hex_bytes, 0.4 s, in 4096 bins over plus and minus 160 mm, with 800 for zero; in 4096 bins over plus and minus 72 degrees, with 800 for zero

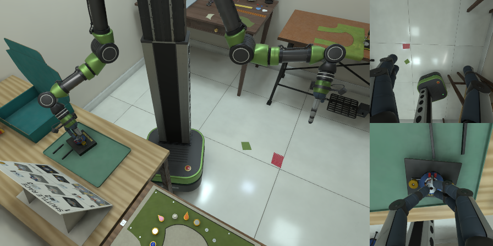R -583 947 743, 0 100 0, -84 0 54, 7, tips 0 -12 145, 12 11 147, -12 12 147. L 549 756 716, 14 99 -9, -56 0 -83, 126, tips 0 75 145, 12 -74 147, -12 -74 147. Base. Camera 1022, -2 76 65, 100 3 0

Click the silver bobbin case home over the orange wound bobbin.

8027FE870800800800FFF800800800800800800800800800800800800800800800000800800800800800800800800800800800800
